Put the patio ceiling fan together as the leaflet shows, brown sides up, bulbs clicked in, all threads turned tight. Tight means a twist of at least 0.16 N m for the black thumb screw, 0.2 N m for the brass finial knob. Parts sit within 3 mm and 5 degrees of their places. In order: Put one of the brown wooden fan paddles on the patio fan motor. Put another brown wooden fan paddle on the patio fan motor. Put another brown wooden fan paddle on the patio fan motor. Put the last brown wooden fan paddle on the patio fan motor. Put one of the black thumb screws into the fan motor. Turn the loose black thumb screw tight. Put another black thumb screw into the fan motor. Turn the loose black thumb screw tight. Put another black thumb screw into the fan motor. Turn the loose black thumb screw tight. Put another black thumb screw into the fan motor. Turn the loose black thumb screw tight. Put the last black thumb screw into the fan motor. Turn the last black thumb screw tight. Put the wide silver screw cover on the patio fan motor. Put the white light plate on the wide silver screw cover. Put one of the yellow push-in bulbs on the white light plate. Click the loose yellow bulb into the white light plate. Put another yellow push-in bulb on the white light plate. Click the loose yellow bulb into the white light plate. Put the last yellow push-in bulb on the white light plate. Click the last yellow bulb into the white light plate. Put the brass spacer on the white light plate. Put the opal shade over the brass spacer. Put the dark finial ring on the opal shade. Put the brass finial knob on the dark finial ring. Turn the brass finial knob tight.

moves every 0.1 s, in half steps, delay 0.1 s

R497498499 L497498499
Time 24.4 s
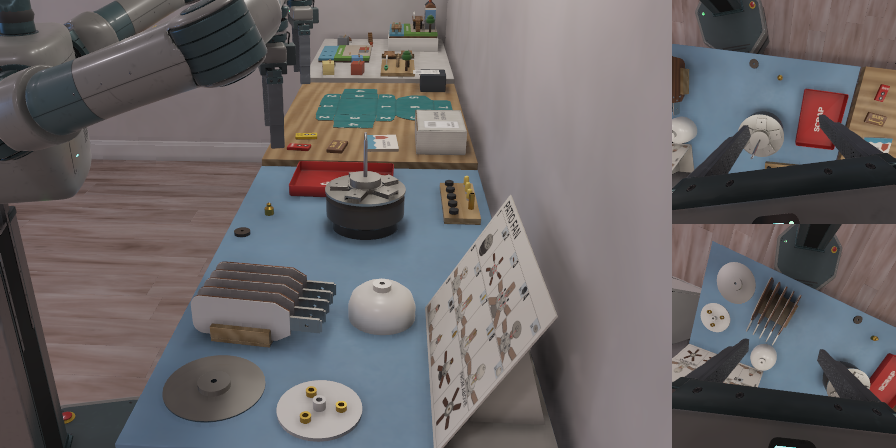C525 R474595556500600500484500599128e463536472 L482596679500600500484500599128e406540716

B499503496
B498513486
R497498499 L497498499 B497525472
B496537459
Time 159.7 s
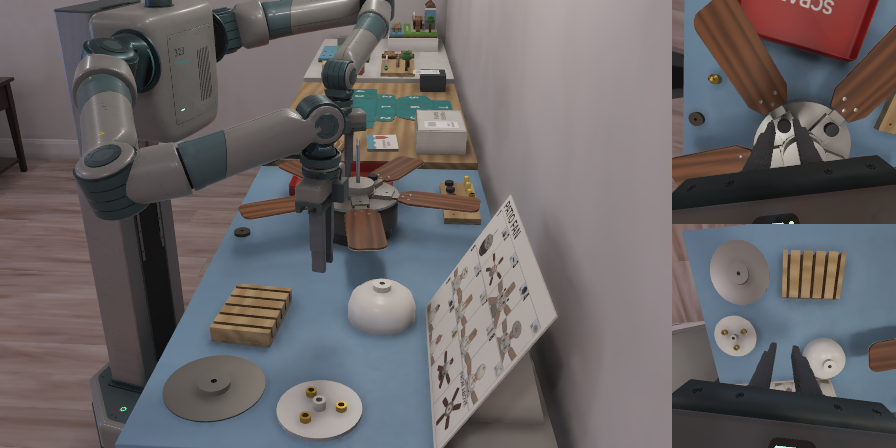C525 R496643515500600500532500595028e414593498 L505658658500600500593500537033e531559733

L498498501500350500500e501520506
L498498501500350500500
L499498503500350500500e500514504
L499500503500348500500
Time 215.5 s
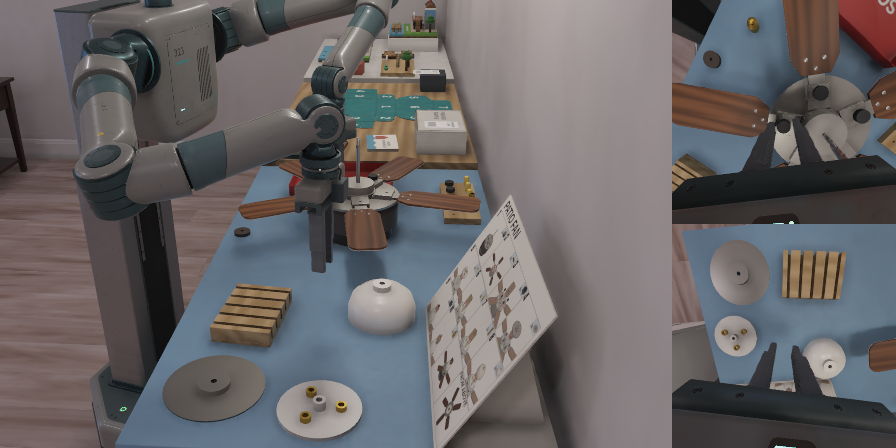C525 R496643515500600500532500595028e414593498 L500657638500600500571500570033e530545703

L499498503500352500500e501504502
L499498503500352500500
L499498503500352500500
L499498503500352500500e501508497
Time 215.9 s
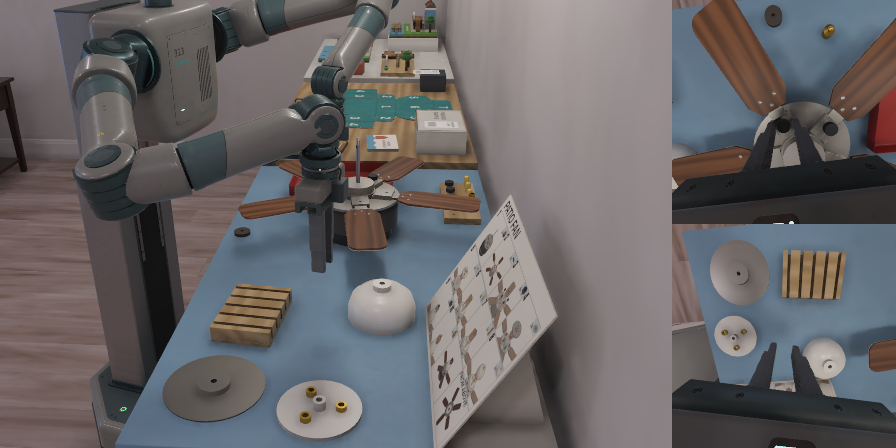C525 R496643515500600500532500595028e414594498 L500657638500600500496500600033e530545704

L499500503500352500500
L499500503500352500500e501504497
L499500503500352500500
L499498503500352500500
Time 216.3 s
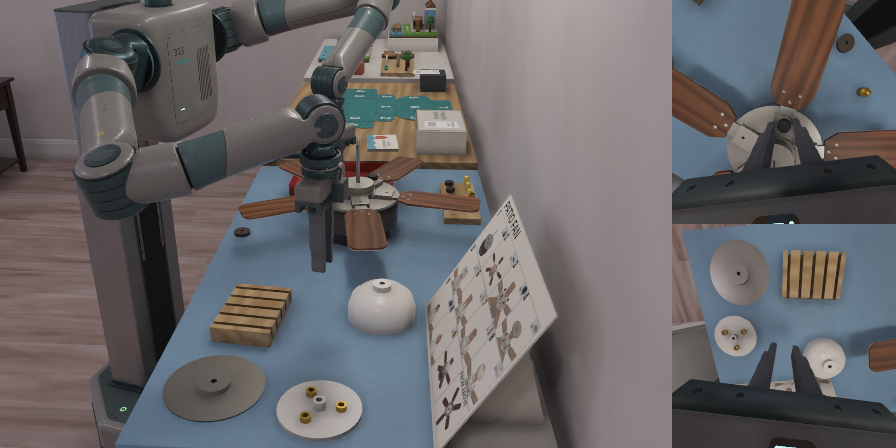C525 R496643515500600500532500595028e414593498 L500657638500600500423500564033e531546704

L499498503500366500500e501506502
L497498504500408500500
L498498501499464498467
L496498502499538498500
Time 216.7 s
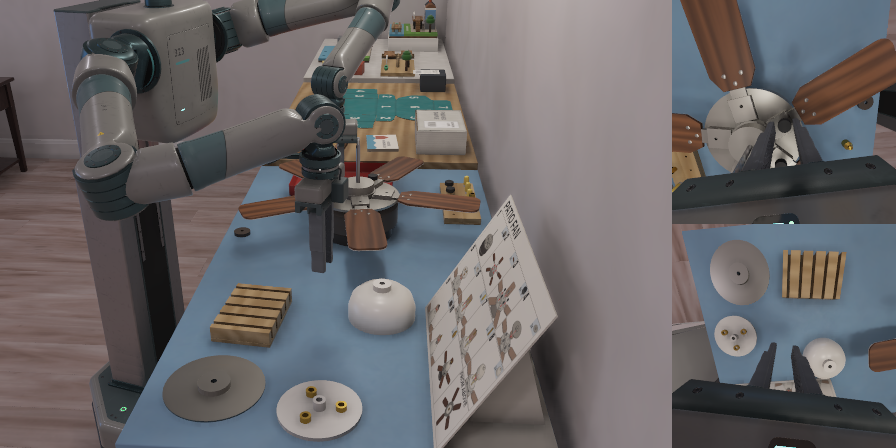C525 R496643515500600500532500595028e414593498 L500657638500600500400500501033e531547704

L498498501500594500500e501500497
L499498503500628500500
L499498503500642500500e499494498
L499498503500646500500
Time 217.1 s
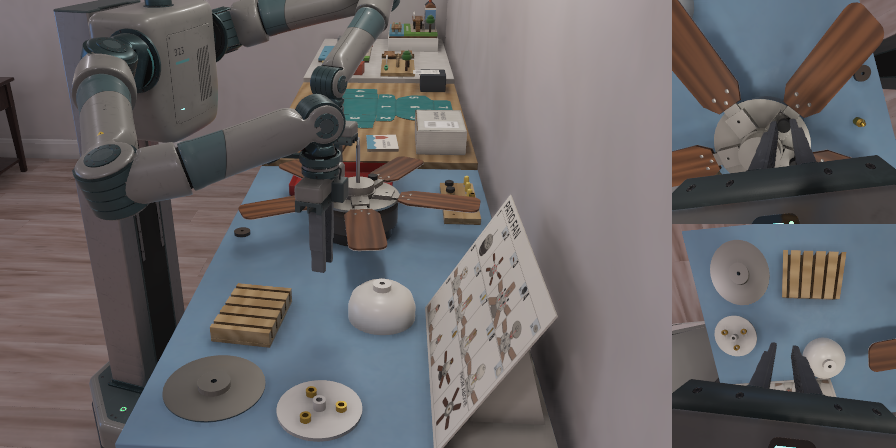C525 R496643515500600500532500595028e414593498 L500657638500600500412500548023e531547704

L499498503500648500500e498494496
L499498503500648500500
L499498503500648500500e499496498
L499498503500648500500
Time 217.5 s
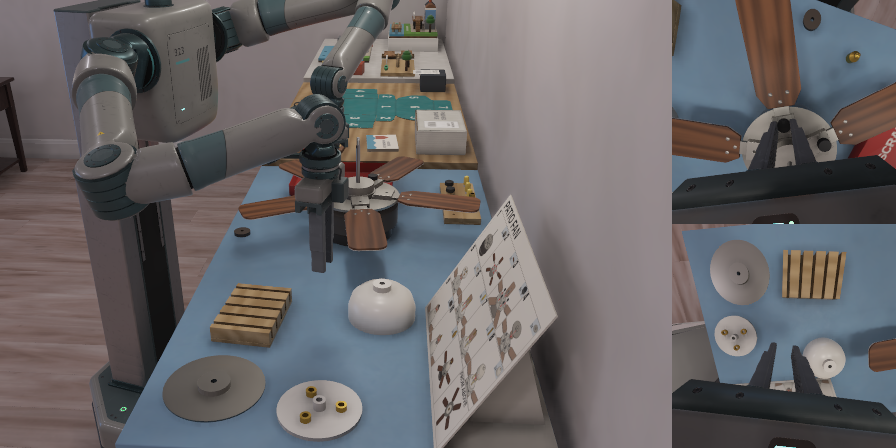C525 R496643515500600500532500595028e414593498 L500657638500600500477500597023e531546703

L497498504500648500500e499496498
L497498504500648500500
L497498504500648500500e498496496
L497498504500650500500
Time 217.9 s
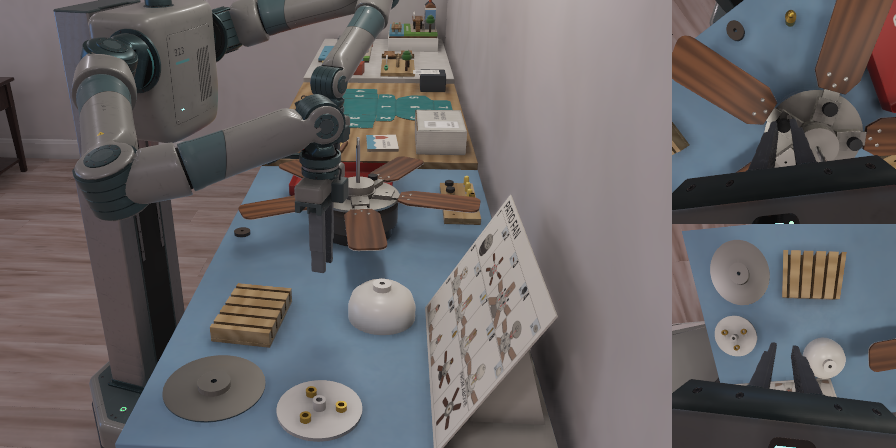C525 R496643515500600500532500595028e414593498 L500657638500600500556500583023e530545703

L500498504500652500500e498496496
L499498503500652500500
L499500503500652500500e500498496
L499500503500630500500
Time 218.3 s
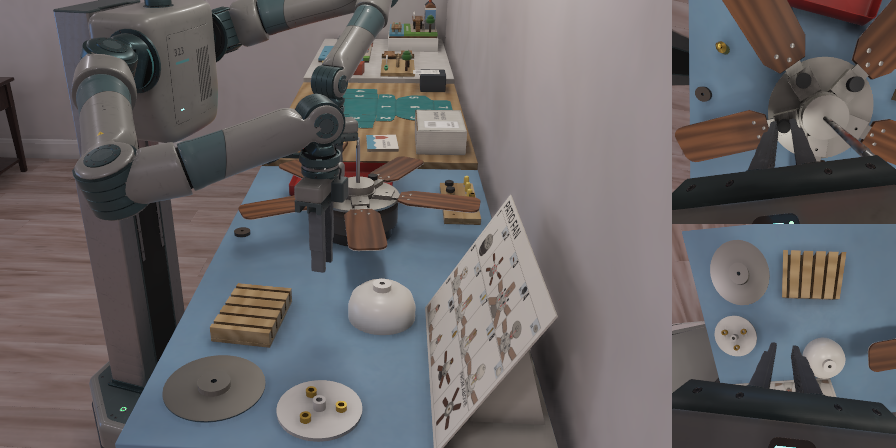C525 R495643515500600500532500595028e414593498 L500657638499600500599501514023e530544703

L499500503500586500500
hold
hold
hold
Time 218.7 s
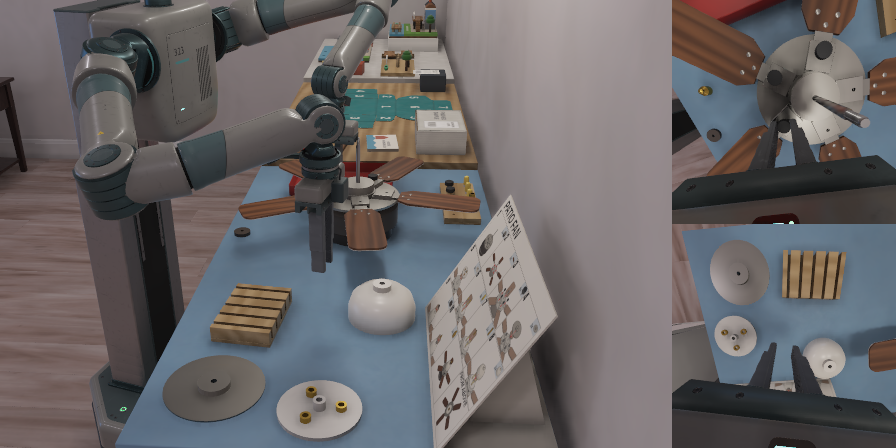C525 R496643515500600500532500595028e414593498 L500657638499600500595501469023e530544703

hold
L499500503500504500515
hold
hold
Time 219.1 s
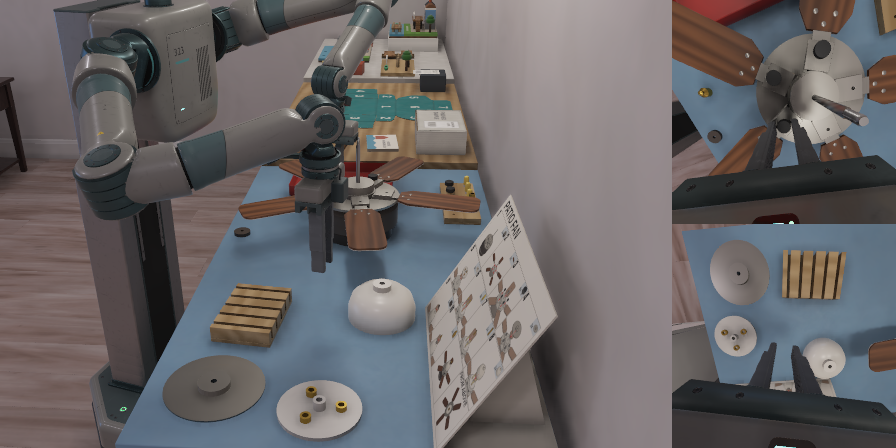C525 R496643515500600500532500595028e414593498 L500657638499600500595501468038e530544703

hold
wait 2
L499496503
L506474499499498498500
L520448495499494498500
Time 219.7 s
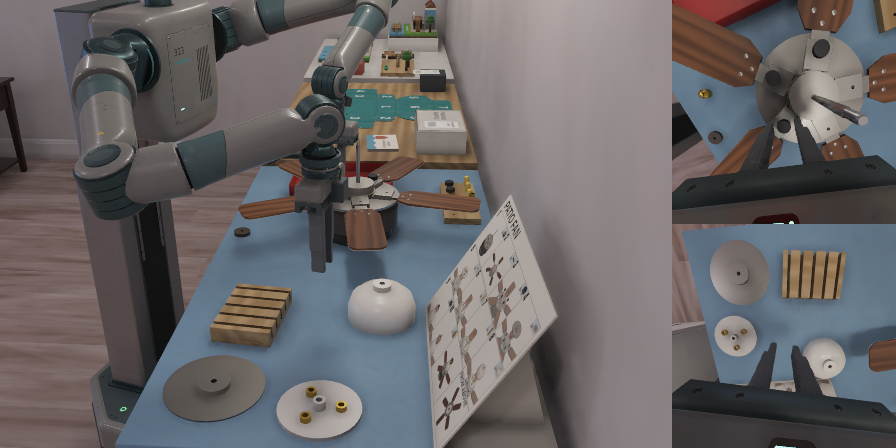C525 R495643515500600500532500595028e414593498 L500657638499600500594501467038e530544703

L560440481500480500500e492466521
L602450468500466500500e497486521
L639468461500454500500e507520519
L657484462498446501500e512540516
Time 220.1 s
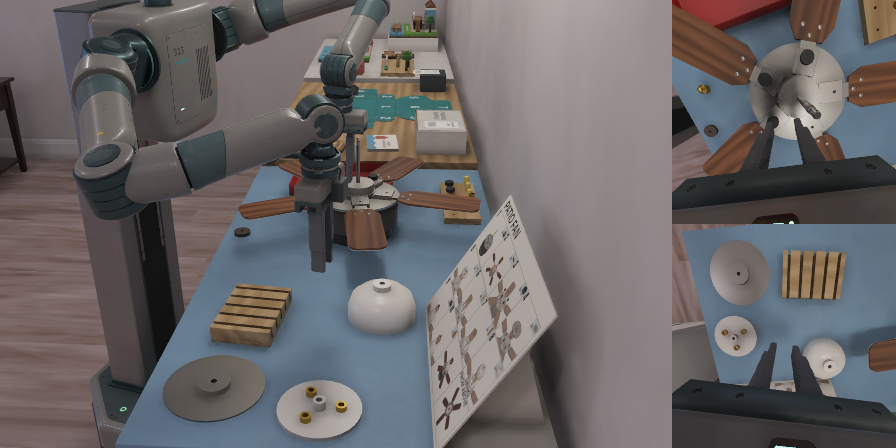C525 R495643515500600500532500595028e414593498 L508649635500600500597500475038e529540706

L664496473498438501500
L669504487499434498500
L667510503499430498500
L665516522501426497500
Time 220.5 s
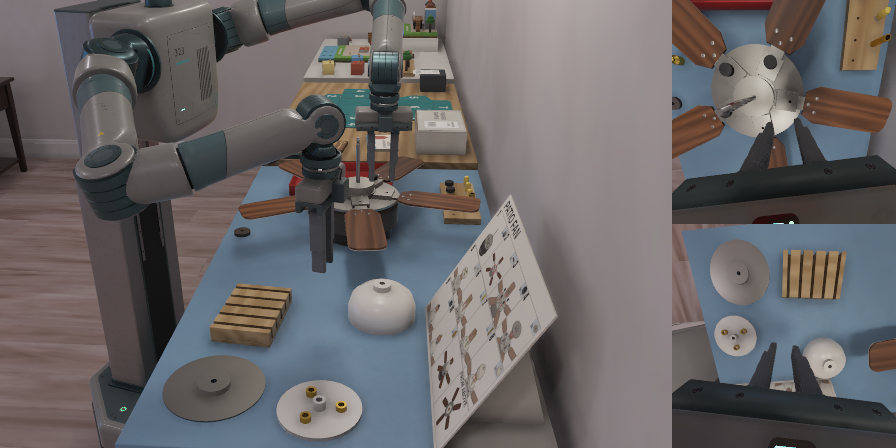C525 R496643515500600500532500595028e414593498 L534648630499600500600501508038e531546708

L659522547499420498500e509538509
L650526571501418497500
L636530597500416496500e509548547
L620532618501418497500e506552565
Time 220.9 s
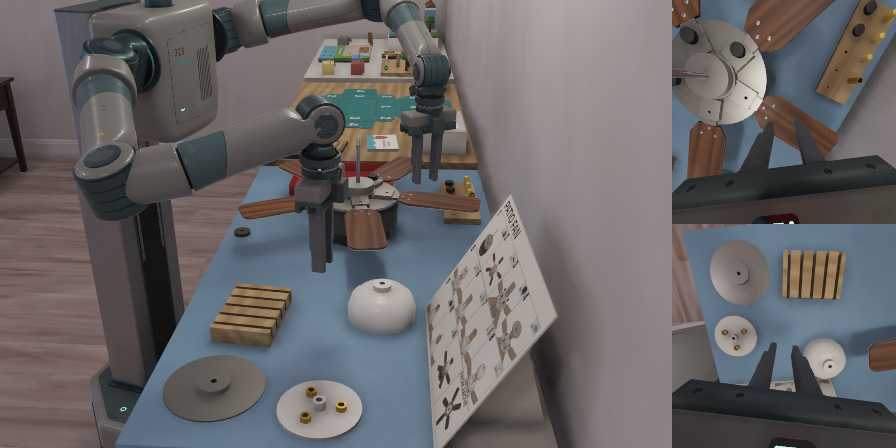C525 R496643515500600500532500595028e414593498 L560651635498600500587501549038e532552710

L598534637499422498500
L579534649499426498500
L559534658501430497500
L545534662501436497500
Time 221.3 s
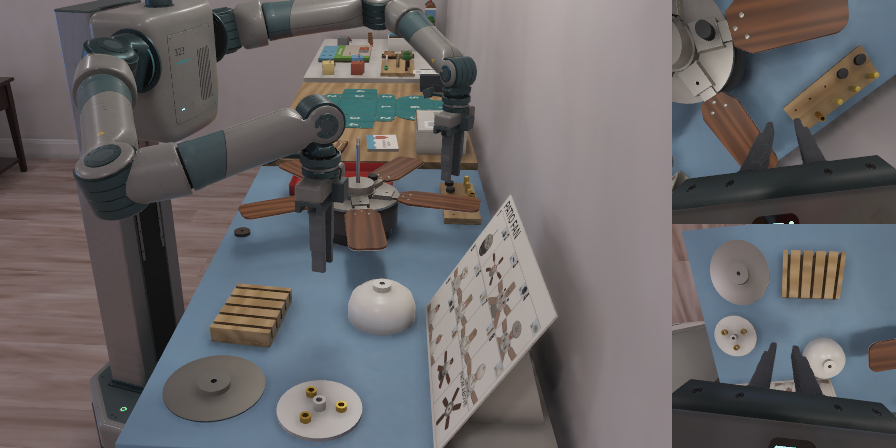C525 R496643515500600500532500595028e414593498 L578657656499600499557501582038e533559722

L533536664502440499500e481516600
L522538660500446500500e477516597
L512536638500456500500
L506534608500468500500
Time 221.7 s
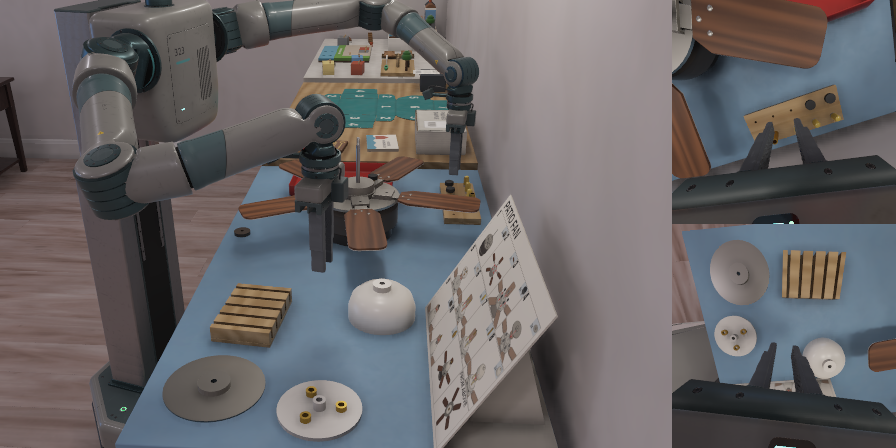C525 R496643515500600500532500595028e414593498 L584663682500600500525500597038e530562740

L501522568502480499500e489522538
L500512533
hold
hold
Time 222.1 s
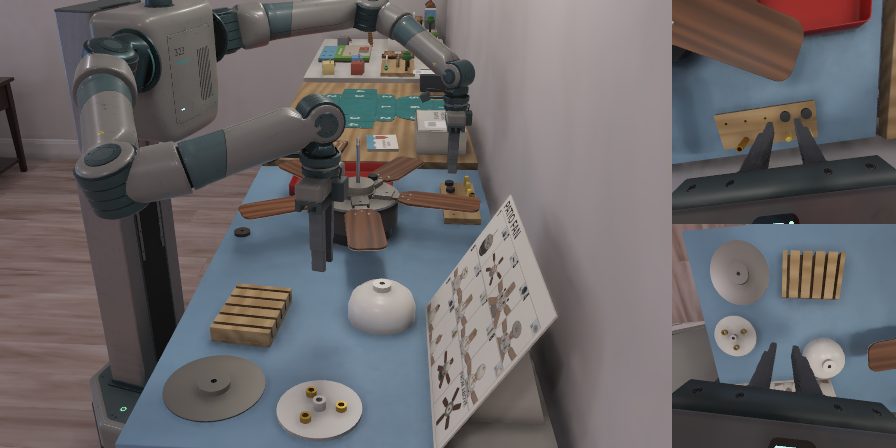C525 R496643515500600500532500595028e414593498 L585667696500600500510500599038e527564749

hold
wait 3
L497498499
hold
hold
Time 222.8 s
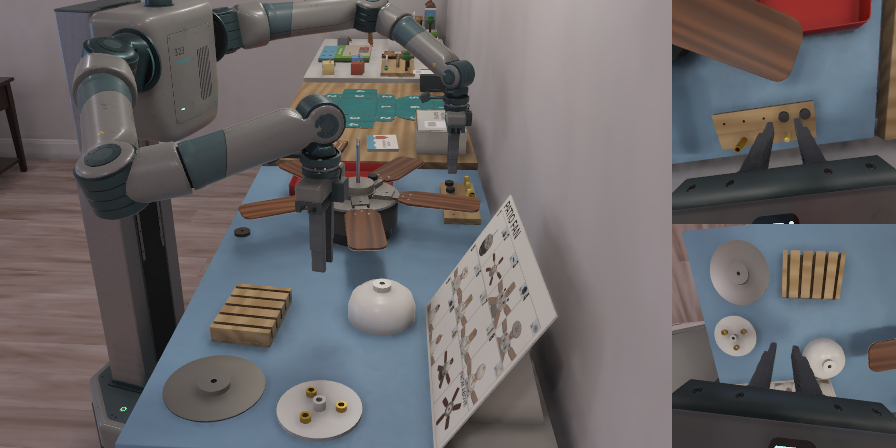C525 R496643515500600500532500595028e414593498 L585668696500600500510500600038e527565749

hold
L497518499
L497542499
L498562501
L498568501
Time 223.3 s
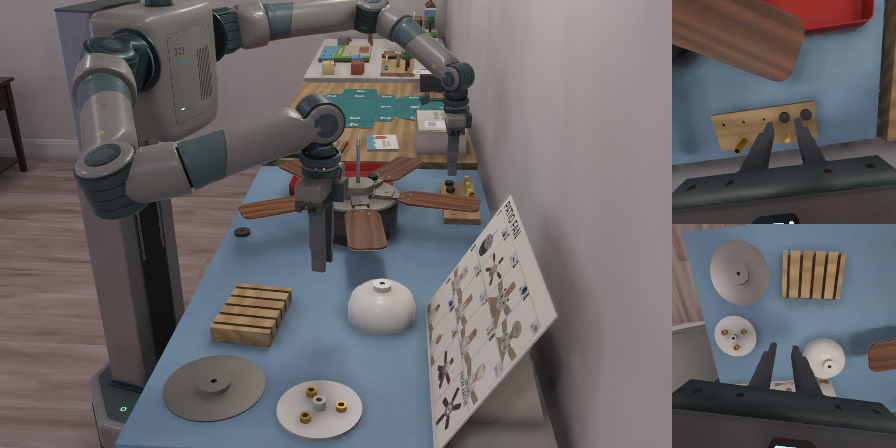C525 R496643515500600500532500595028e414593498 L585670696500600500510500600038e528566748

L498560501
L498548501
L498530501
hold
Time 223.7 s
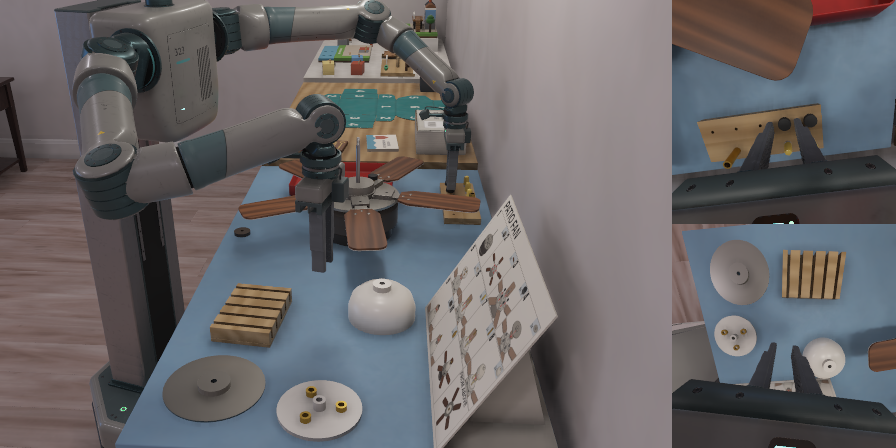C525 R496643515500600500532500595028e414593498 L585681696500600500510500600038e529572746

hold
hold
hold
L498498501500500500462
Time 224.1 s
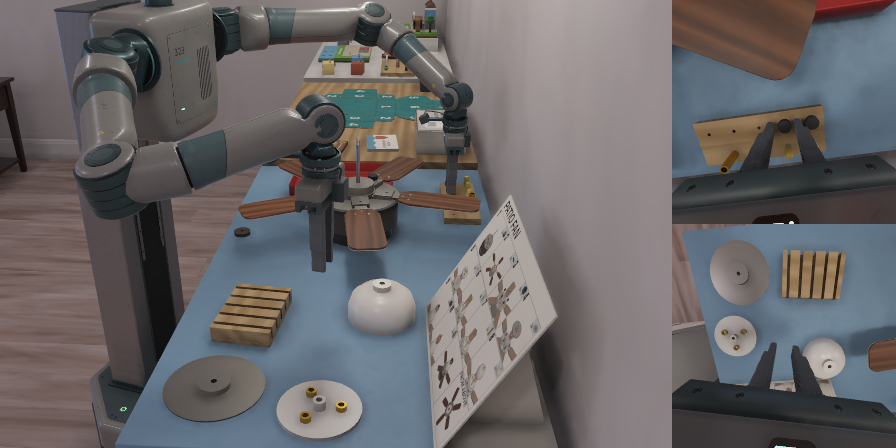C525 R496643515500600500532500595028e414593498 L585683696500600500510500600038e529574745

hold
hold
hold
hold
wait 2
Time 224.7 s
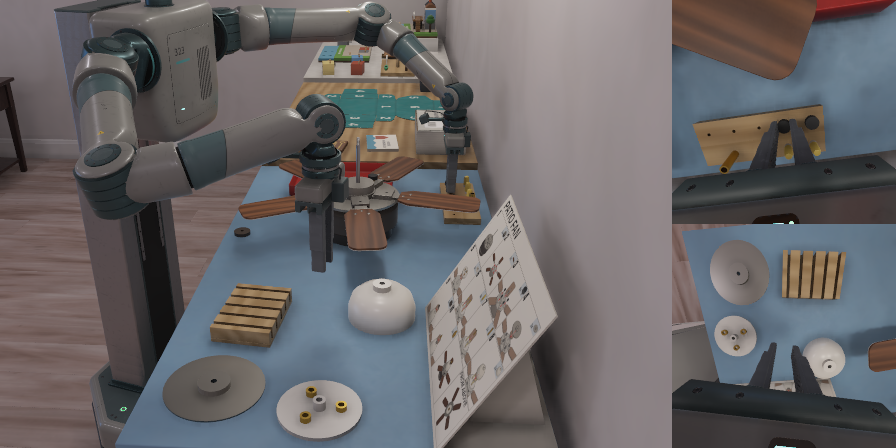C525 R496643515500600500532500595028e414593498 L585683696500600500510500600021e529574745

hold
L498482501
L498454501
L494422496498494501500
L483398488498484501500e494440511
L467394471500462500500
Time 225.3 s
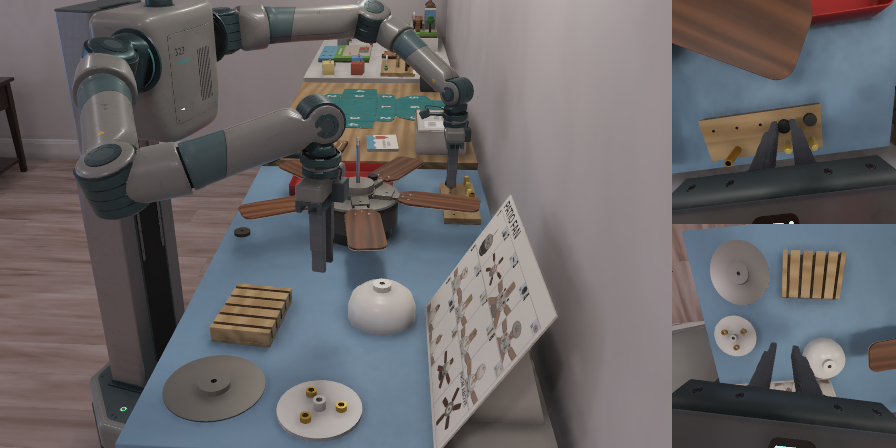C525 R496643515500600500532500595028e414593498 L585677696500600500509500600021e528571747

L448406451500436500500
L433424437501416502500
L427438428501404502500e502472486
L423448426499400503500e503478483
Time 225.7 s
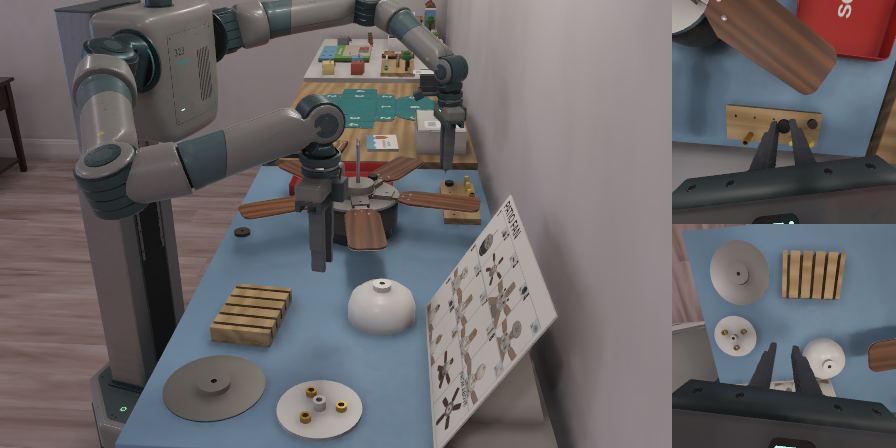C525 R495643515500600500532500595028e414593498 L579662689501600500480500598021e527559748

L422454424498400501500e504474476
L422460424498398501500e505464464
L421462422500398500500
L420466425500398500500
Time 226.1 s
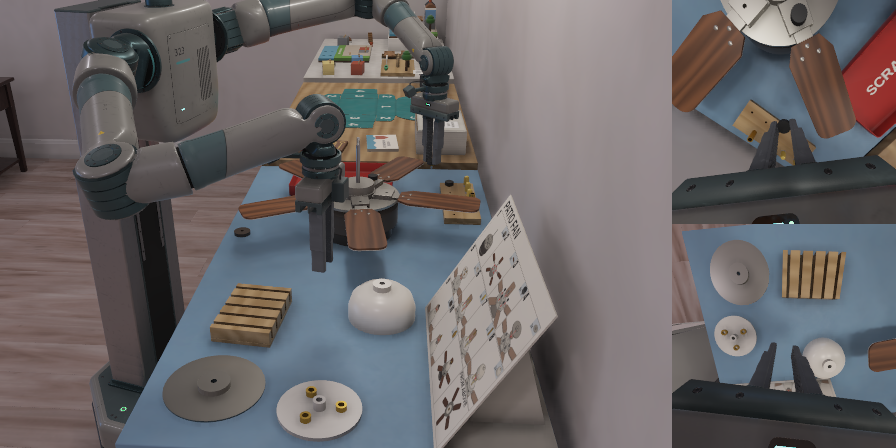C525 R496643515500600500532500595028e414593498 L567654676501600500430501572021e527554746

L420466423500398500500
L420470425498398501500
L420472425498398501500e505462436
L422474424498398501500e503460432
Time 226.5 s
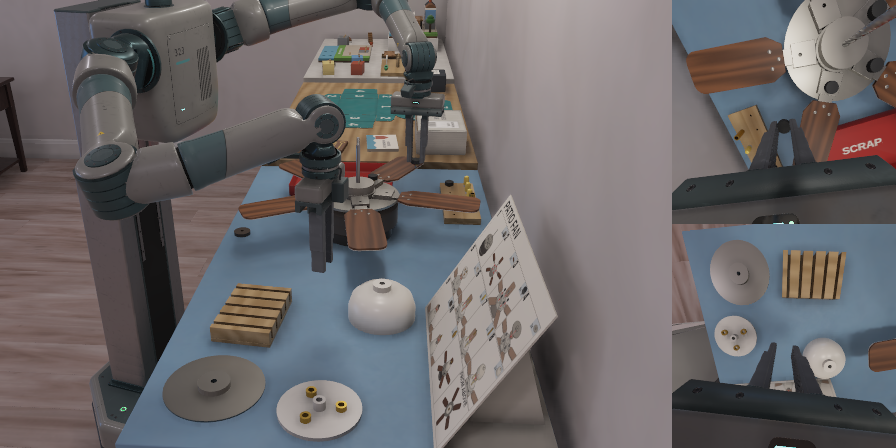C525 R496643515500600500532500595028e414593498 L554648663501600500403501522021e528547738

L422474424498398501500e502460428
L421478427499398503500e500462420
L423480426498398501500e497462419
L421482427500398500500
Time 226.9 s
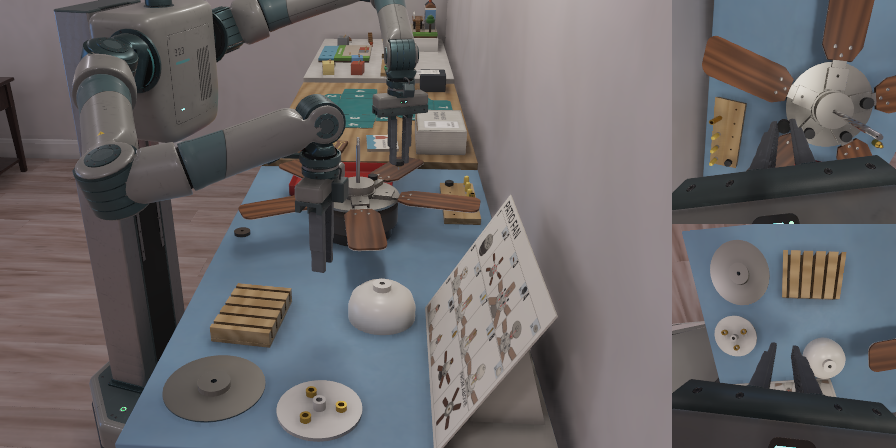C525 R496643515500600500532500595028e414593498 L542645650501600500406501466021e528540726

L422484424500398500500
L420488425500398500500
L420494425498398501500
L427502430498406501500e483474407
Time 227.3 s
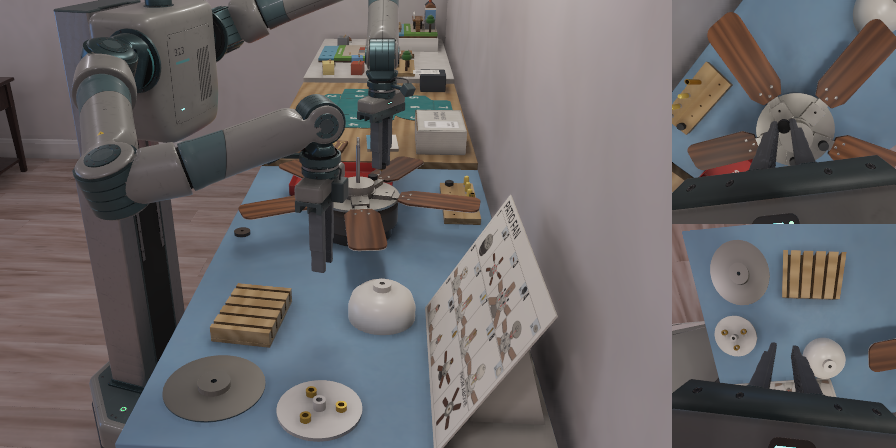C525 R496643515500600500532500595028e414593498 L529642638501600501440501420021e527534712

L438516443498418501500
L454520460500440500500
L474514477
hold
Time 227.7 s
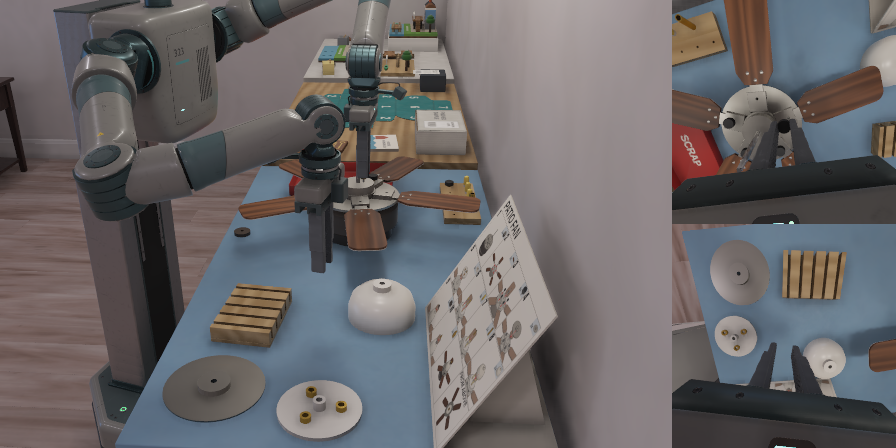C525 R495643515500600500532500595028e414593498 L519644627500600501483501401021e525530698

L496500500498496501500
L497500504498498501500
hold
hold
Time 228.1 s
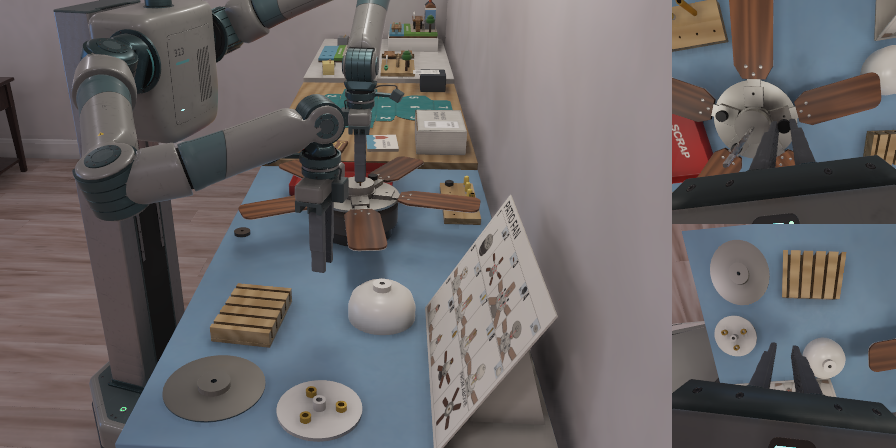C525 R496643515500600500532500595028e414593498 L517645626500600500490500401021e524530696

hold
hold
hold
L500498504
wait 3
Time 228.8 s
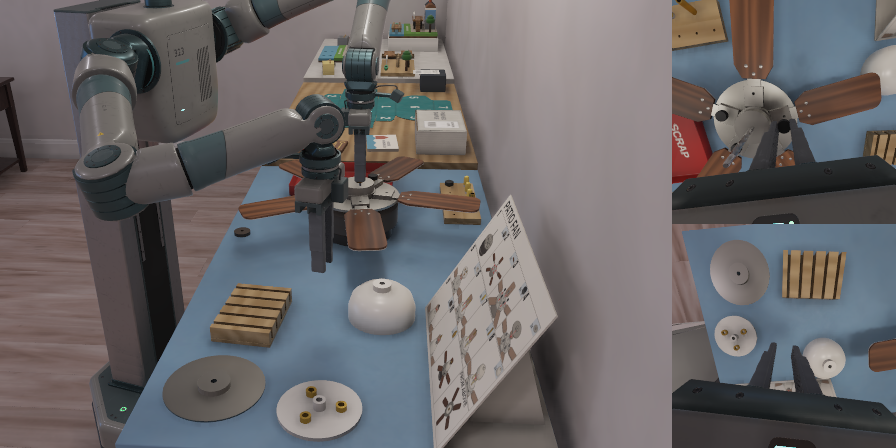C525 R496643515500600500532500595028e414593498 L517645626500600500490500400021e524530696

L499504503500484500500
L499508503500470500500
L499512503500458500500e506516495
L501514502500454500500e512526501
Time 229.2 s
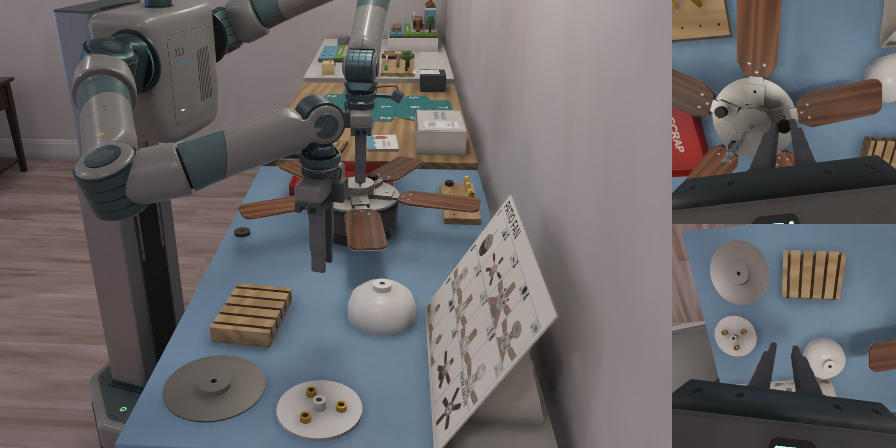C525 R496643515500600500532500595028e414593498 L517646626500600500500500400021e524530696

L502516504500452500500e512528501
L500516504500452500500e507520497
L499518503499456498500
L498522501499460498500
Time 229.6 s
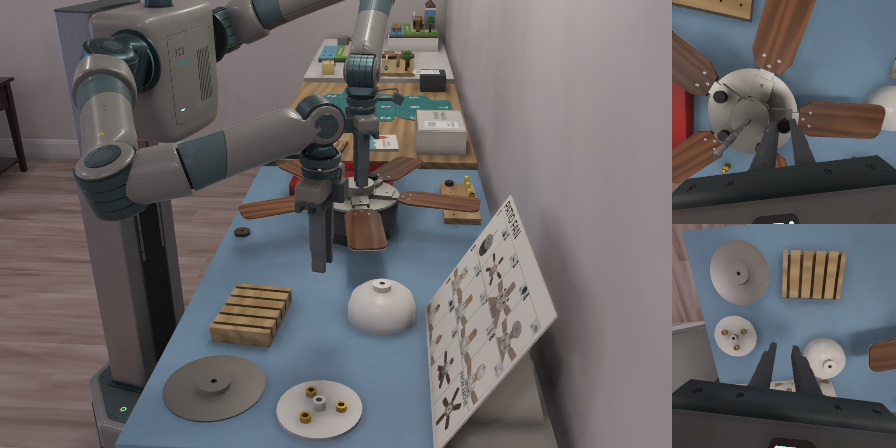C525 R496643515500600500532500595028e414593498 L518649626500600500527500404021e526533696

L499528503500472500500
L499532503e514538496
L499536503e518548500
L499534503e518548505
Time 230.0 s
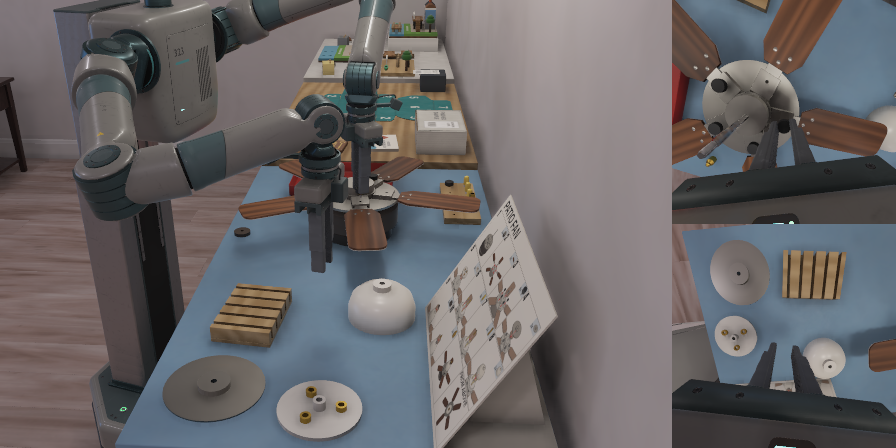C525 R495643515500600500532500595028e414593498 L518653626500600501541501409021e526535694

L499524503e512536501
L499512503499506498500
L499504503499544498500
L499504503500586500500
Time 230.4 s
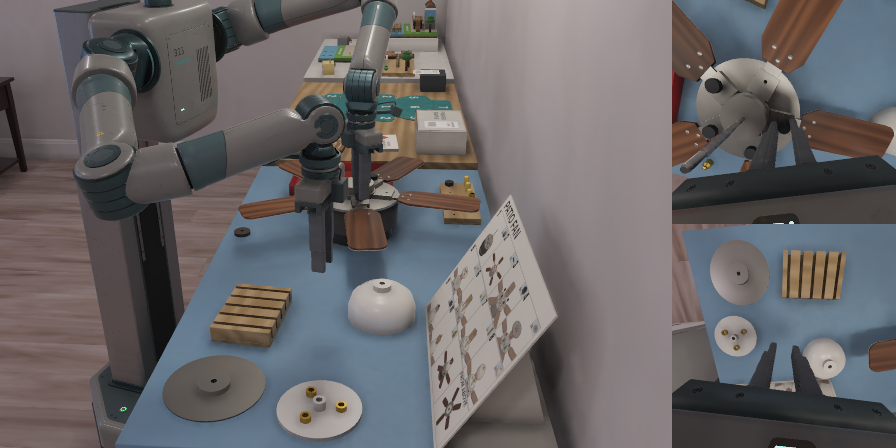C525 R495643515500600500532500595028e414593498 L518657626500600500539500408023e528541695

L499504503500620500500
L499504503500634500500e509526509
L498504505500640500500
L498504505500640500500
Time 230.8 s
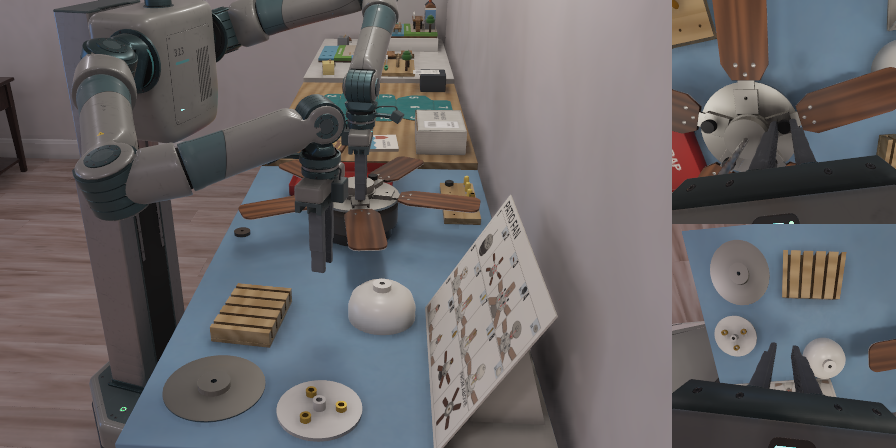C525 R495643515500600500532500595028e414593498 L518657626500600500477501403023e529544697

L498504505500642500500e507520510
L498504505500642500500
L498504505500642500500
L499504507500642500500e506520508
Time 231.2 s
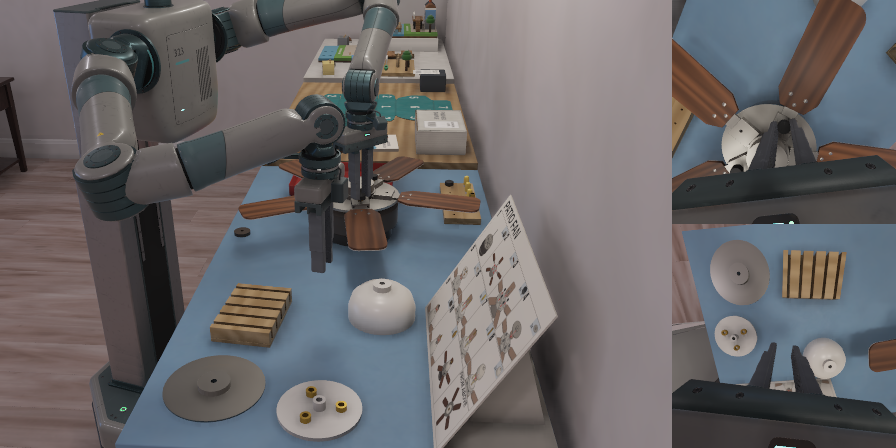C525 R495643515500600500532500595028e414593498 L518657625501600500415501448023e530546698

L501504506500642500500
L501504506500642500500
L501504506500642500500e504518505
L501504506500642500500
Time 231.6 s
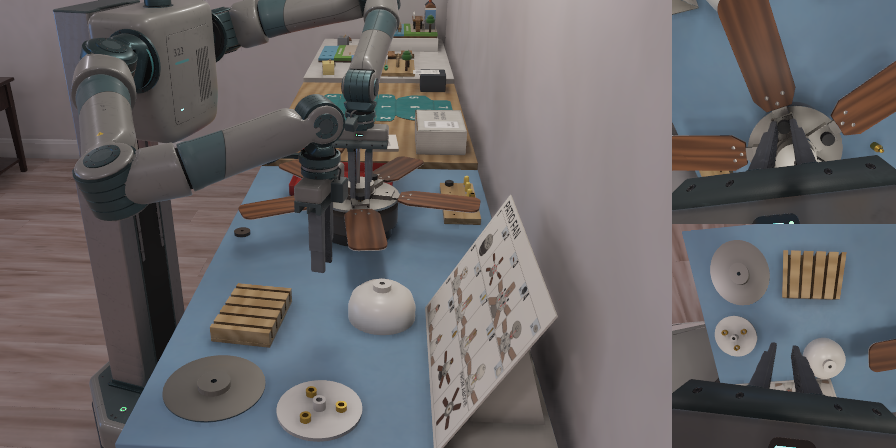C525 R495643515500600500532500595028e414593498 L518657625500600499403501524023e531549700

L501504506502642499500
L503504505502640499500
L503504505502640499500e504514503
L503504505502642499500
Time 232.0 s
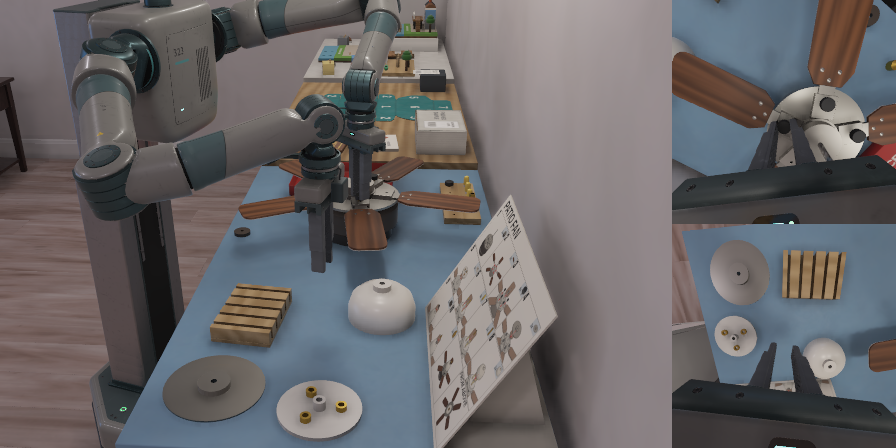C525 R495643515500600500532500595028e414593498 L517657625500600499449500586023e532551701

L503504505499642498500
L503504505499642498500e502512499
L503504505499642498500
L504504505499642498500
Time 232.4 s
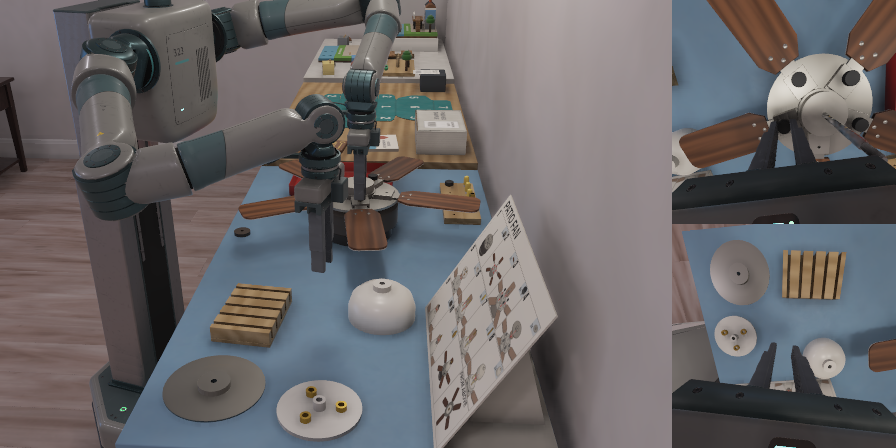C525 R495643515500600500532500595028e414593498 L517657626499600500525500597023e532553702

L504504503499642498500
L504504503499642498500e502512499
L504504503499640498500
L502504504499634498500
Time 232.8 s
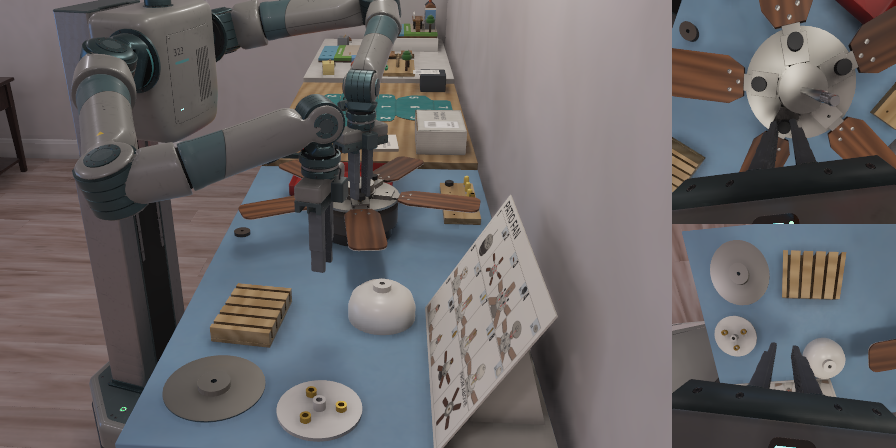C525 R495643515500600500532500595028e414593498 L517657626500600500587500550023e532555702

L501504502499598498500
hold
L501504502
hold
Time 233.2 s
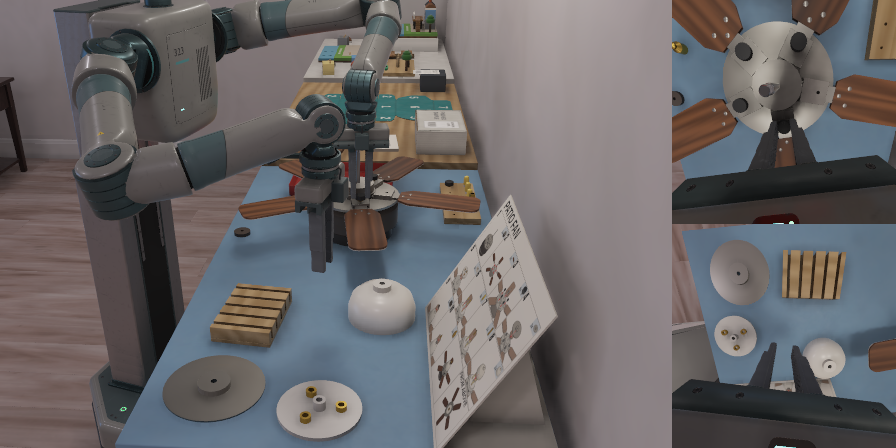C525 R496643515500600500532500595028e414593498 L518657626500600500600500502023e532556702

hold
hold
L501504502500454500510e499500494
L501504502500408500500
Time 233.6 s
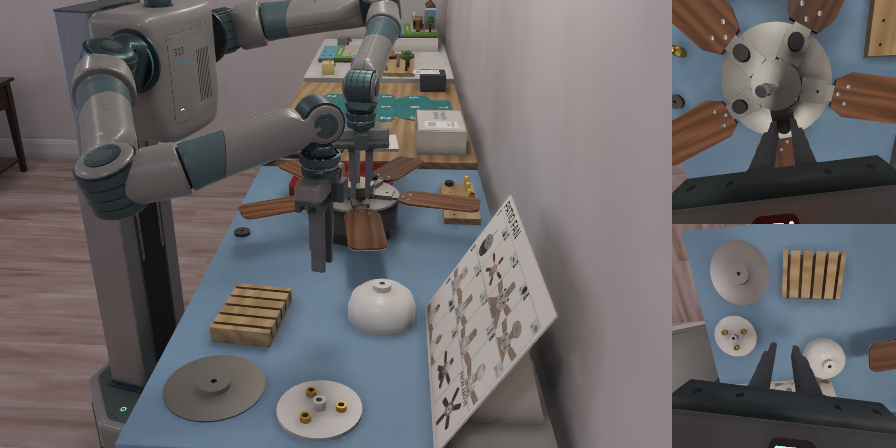C525 R495643515500600500532500595028e414593498 L518657626500600500600500501026e533556702

L501500502500372500500e498490496
L499496503500358500500
L497496504499354498500
L497498504500352500500e499494498
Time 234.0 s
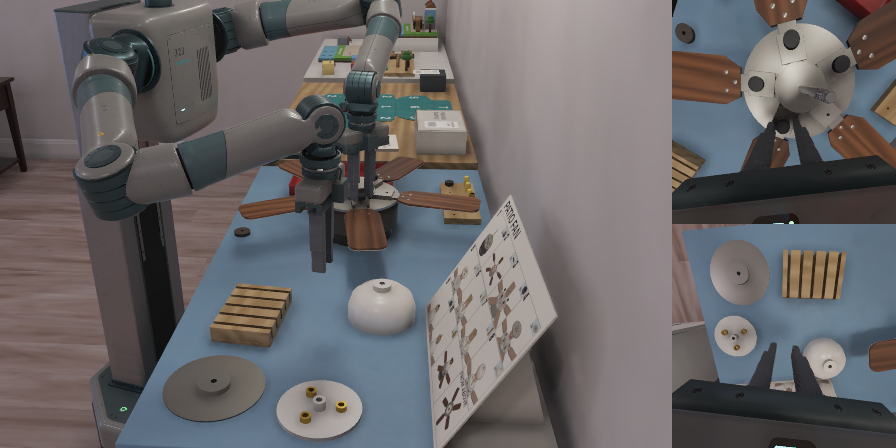C525 R496643515500600500532500595028e414593498 L518658626500600500577500564033e532554702

L499498503500352500500
L499498503500352500500
L498498501500352500500e498492490
L498498501500350500500
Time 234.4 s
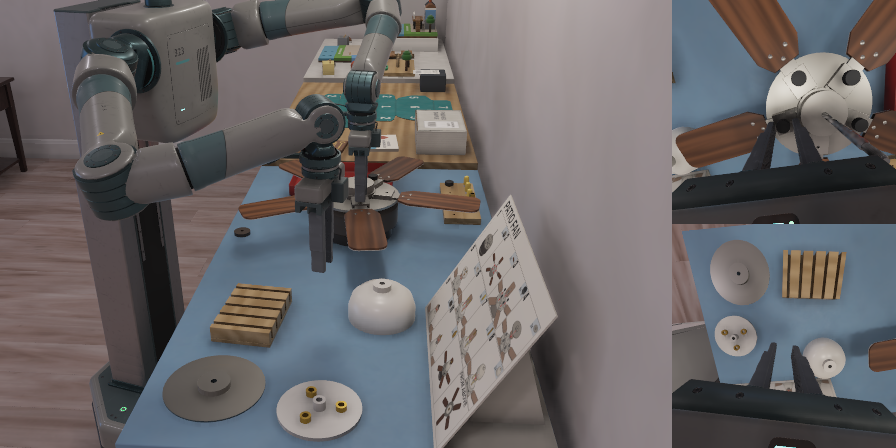C525 R496643515500600500532500595028e414593498 L518657626500600500504500600033e532553701

L498498501499350498500
L499500503499352498500e497490495
L499500503500352500500
L499498503500352500500
